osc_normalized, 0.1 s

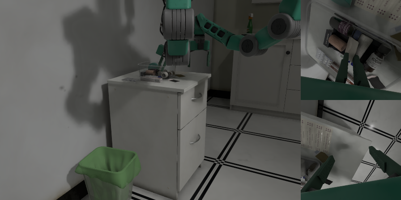R 475 26 710, 0 0 -100, 0 -100 0, 104. L 433 264 689, 14 38 -92, -32 -86 -40, 14. Base. Camera -1016 415 962, 95 -6 -29, -7 -100 -2

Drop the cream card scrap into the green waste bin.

[0.000, 0.000, 0.000, 0.000, 0.000, 0.000, -1.00, 0.000, 0.000, 0.000, 0.000, 0.000, 0.000, 1.00, 0.000, 0.000, 0.000]
